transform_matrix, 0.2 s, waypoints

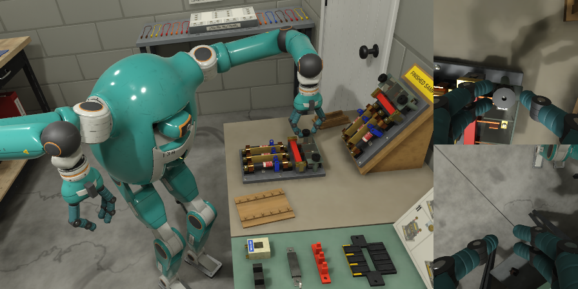R 331 -405 172, 0 0 -100, -5 100 0, 17, tips 0 -17 145, 12 16 146, -12 16 147. L 473 295 77, 0 0 -100, 67 74 0, 31, tips 0 25 145, 12 -23 146, -12 -23 146. Base. Camera 965 -595 772, -59 56 -59, 74 66 -11
right matrix: -0.999 -0.050 -0.002 0.331 -0.050 0.999 -0.001 -0.405 0.002 -0.001 -1.000 0.172; gripper: 0.017; thumb: 0.000 -0.017 0.145; index: 0.012 0.016 0.146; middle: -0.012 0.016 0.147
left matrix: -0.741 0.671 -0.004 0.473 0.671 0.741 0.004 0.295 0.006 0.000 -1.000 0.077; gripper: 0.031; thumb: 0.000 0.025 0.145; index: 0.012 -0.023 0.146; middle: -0.012 -0.023 0.146
base: 0.000 0.000 0.000

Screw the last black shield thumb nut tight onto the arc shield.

right matrix: -0.999 -0.049 -0.002 0.330 -0.049 0.999 -0.001 -0.405 0.002 0.000 -1.000 0.173; gripper: 0.016
left matrix: -0.979 0.202 -0.006 0.472 0.202 0.979 0.001 0.295 0.006 0.000 -1.000 0.077; thumb: 0.000 0.026 0.145; middle: -0.012 -0.023 0.147
